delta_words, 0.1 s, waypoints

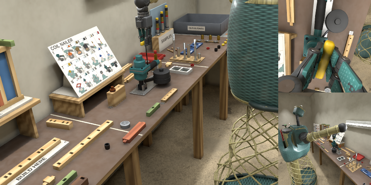R -13 549 1863, 0 100 -1, 80 0 -61, 17. Base. Camera 845, -4 42 91, 100 9 0

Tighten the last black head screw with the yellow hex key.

R up 2 ccw 32 close 17 B500500499
